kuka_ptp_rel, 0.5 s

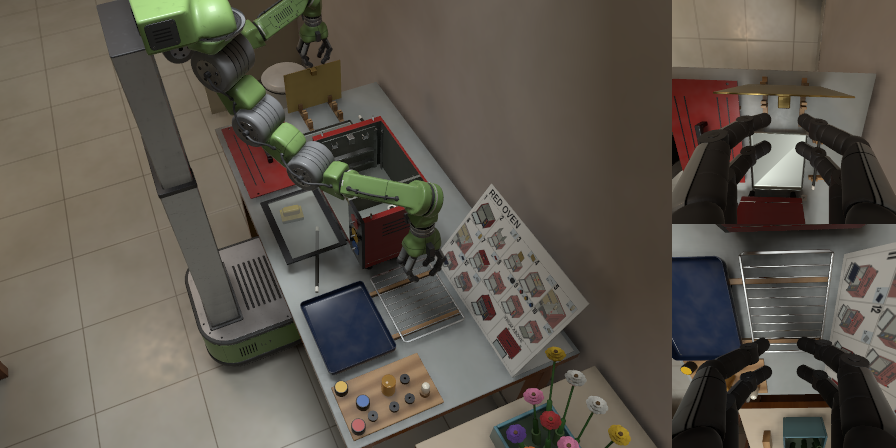R joints 51 26 18 58 135 121 87, 407 -631 176, 0 -11 -99, 100 0 0, 30, tips 18 -23 147, 18 23 147, -18 23 146, -18 -23 147. L joints 10 -27 82 52 125 137 -62, 460 278 238, -1 6 -100, 100 1 -1, 29, tips 19 22 147, 18 -22 146, -18 -23 147, -18 22 147. Torso joints 828. Base. Camera -78 -1389 1442, 21 60 -77, 93 -38 -5

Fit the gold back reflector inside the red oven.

R: PTP_REL {A1 -0.02, A2 -0.10, A3 0.15, A4 0.12, A5 -0.14, A6 0.23, A7 -0.12}
R: GRIP(30.0)
L: PTP_REL {A1 0.89, A2 0.76, A3 -2.40, A4 0.14, A5 2.14, A6 -2.96, A7 0.86}
L: GRIP(28.9)
